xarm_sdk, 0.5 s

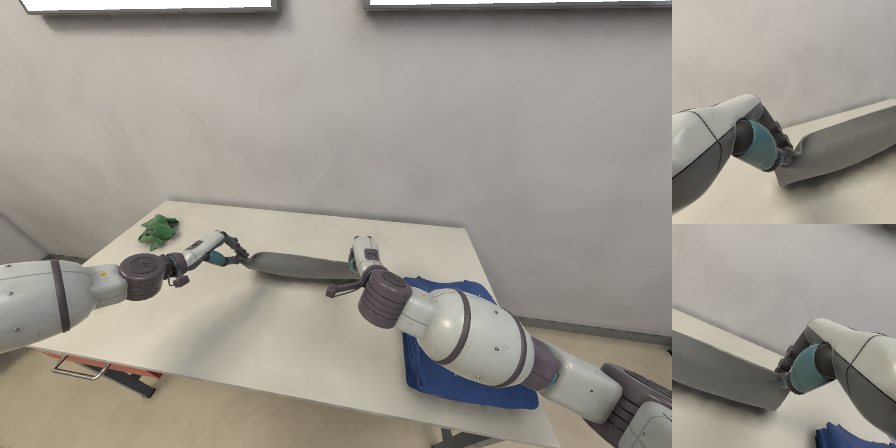R 612 17 990, 44 20 -88, 90 -1 45, 0, tips 21 49 154, 31 63 155, 3 60 154. L 606 382 965, 40 -43 -81, -89 1 -45, 0, tips 19 -49 153, 30 -64 155, 4 -62 155. Base. Head 8 40. Camera 166 12 1509, 76 11 -64, 14 -99 0
right.set_servo_cartesian([611.8, 17.3, 989.5, 153.0, -10.8, 94.6])
right.set_gripper_position(0)
right.move_thumb(21.1, 48.8, 154.1)
right.move_index(30.7, 63.5, 155.2)
right.move_middle(3.5, 59.6, 154.1)
left.set_servo_cartesian([606.1, 381.8, 964.7, -151.0, -22.2, -102.7])
left.set_gripper_position(0)
left.move_thumb(19.1, -49.0, 153.4)
left.move_index(29.8, -63.9, 155.3)
left.move_middle(4.5, -62.1, 154.8)
base.move(0.0, 0.0, 0.0)
head.move(7.9, 40.0)

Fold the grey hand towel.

right.set_servo_cartesian([575.1, 17.5, 950.1, 160.4, -11.3, 93.1])
right.set_gripper_position(2)
right.move_thumb(26.2, 87.8, 135.8)
right.move_index(28.2, 36.9, 142.6)
right.move_middle(6.6, 48.3, 147.6)
left.set_servo_cartesian([572.3, 382.4, 924.5, -158.5, -23.6, -99.7])
left.move_thumb(26.5, -86.0, 136.1)
left.move_index(28.2, -36.4, 142.2)
left.move_middle(6.7, -50.3, 147.8)
base.move(-0.1, -0.1, 0.0)
